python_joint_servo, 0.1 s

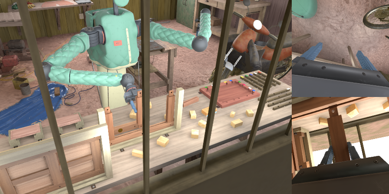R joints 84 54 -94 116 23 -68 85, 865 -244 200, 86 -7 -50, 8 100 0, 43. L joints 87 15 79 124 86 102 41, 247 767 283, 0 0 -100, 0 100 0, 110. Torso joints 659. Base. Camera 1906 -812 1038, -73 43 -54, 51 86 0
right.servo_j([1.471, 0.935, -1.644, 2.029, 0.394, -1.179, 1.475])
right.gripper.move(0.043)
left.servo_j([1.526, 0.266, 1.374, 2.160, 1.494, 1.774, 0.713])
left.gripper.move(0.110)
torso.move(0.659)
base.move(0.000, 0.000, 0.000)

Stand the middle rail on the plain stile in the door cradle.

right.servo_j([1.468, 0.932, -1.643, 2.019, 0.390, -1.173, 1.472])
right.gripper.move(0.034)
left.servo_j([1.526, 0.266, 1.374, 2.161, 1.494, 1.774, 0.712])
